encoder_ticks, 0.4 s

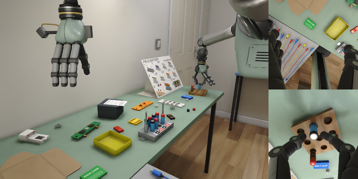R joints 94 88 -115 68 -70 8 -89, 351 -716 74, 0 0 -100, -94 33 0, 28, tips 0 -24 145, 23 103 129, 0 22 147, -23 103 129. L joints 142 48 -142 96 -78 30 -123, 521 398 325, 0 0 -100, 35 -94 0, 126, tips 0 76 145, 23 -74 147, 0 -74 147, -23 -74 147. Torso joints 750. Base. Camera 129 783 428, 46 -85 -27, -88 -47 -1
3115,3046,742,2825,1249,2136,1040,28,0,-24,145,23,103,129,0,22,147,-23,103,129,3663,2599,431,3146,1164,2395,645,126,0,76,145,23,-74,147,0,-74,147,-23,-74,147,750,0,0,2048

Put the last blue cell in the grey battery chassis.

3115,3046,742,2826,1249,2135,1040,18,0,-19,145,23,102,130,0,17,147,-23,102,130,3663,2599,431,3146,1164,2395,645,126,0,76,145,23,-74,147,0,-74,147,-23,-74,147,750,0,0,2048
